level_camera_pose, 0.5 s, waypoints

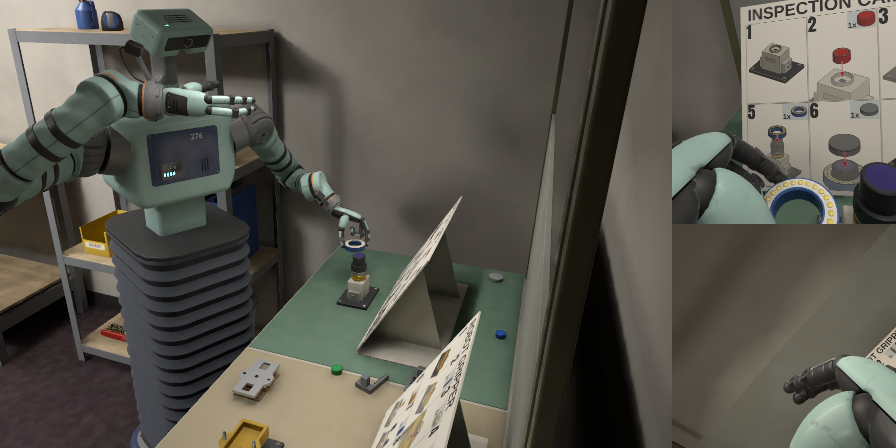R -180 144 940, 69 -5 72, 71 23 -67, 81, tips 13 -10 103, 18 89 104, 3 90 105. L 56 612 1347, 10 80 -59, -99 0 -16, 34, tips 12 -6 105, 13 -69 105, 6 -37 55. Base. Camera 1589, 0 38 92, 100 0 0
R455536485569495572571523433081t500500500i500500500m500500500 L514653587510580441401500484034t500500500i500500500m500500500 B500500500

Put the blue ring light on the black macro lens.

R455536485569495572571522433081 L514646580507580440401500489020t502482499i501515498m500500499
